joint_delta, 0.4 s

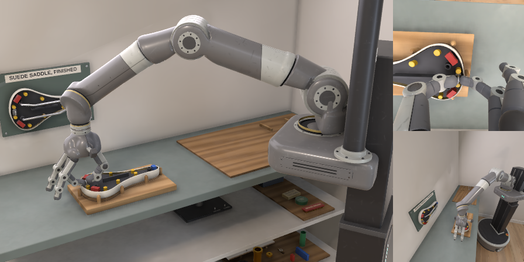R joints -23 63 -6 63 -10 64 -59, 726 234 60, 0 0 -100, 54 84 1, 3, tips 0 -14 157, 30 98 174, 0 12 162, -30 106 171. Torso joints 862. Base. Camera -241 1350 803, 42 -83 -37, -89 -46 -1

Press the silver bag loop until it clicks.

R498477498505490524494511t500495501i500516491m500506499r500514491 B500500500
